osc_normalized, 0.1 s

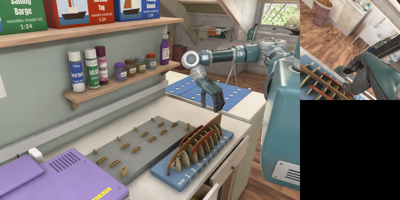R 300 -391 252, -1 -3 -100, -99 15 1, 45, tips 15 17 125, 21 77 126, 4 77 126, -13 77 122, -27 79 109. Base. Camera 146 503 686, 41 -81 -42, -89 -45 0

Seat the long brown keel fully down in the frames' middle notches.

done
